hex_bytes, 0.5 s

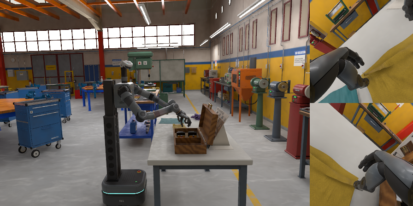R 288 569 2229, 2 100 1, 100 -2 -2, 41, tips 17 18 124, 26 76 125, 6 76 124, -13 41 66. L 282 573 2466, 2 100 0, -100 2 9, 42, tips 17 -18 123, 26 -76 125, 6 -76 124, -13 -41 67. Base. Camera 1429, 0 15 99, 100 3 0

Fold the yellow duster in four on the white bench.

80773E5E18008008009037FF7F38008008008008008008008008008007FF8B45D88008008008F9800800800800800800800800800800800800800800800
